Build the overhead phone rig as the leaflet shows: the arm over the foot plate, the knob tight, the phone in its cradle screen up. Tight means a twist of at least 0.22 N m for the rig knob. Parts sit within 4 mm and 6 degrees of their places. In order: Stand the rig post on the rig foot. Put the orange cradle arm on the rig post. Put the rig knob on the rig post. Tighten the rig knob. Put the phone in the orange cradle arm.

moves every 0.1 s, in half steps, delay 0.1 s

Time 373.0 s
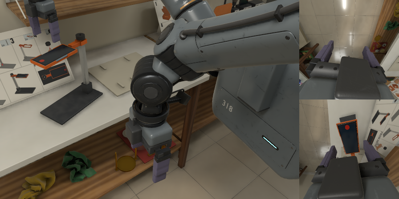C537 R414603470501600502415500553086e490525462 L505617347500600500453500588094e551510296

hold
hold
hold
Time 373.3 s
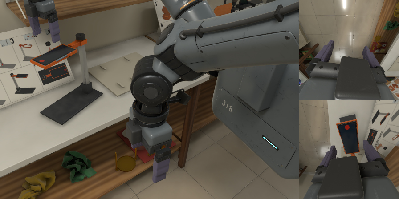C537 R414603470501600502415500553086e490525462 L505617347500600500453500588094e551510296

done
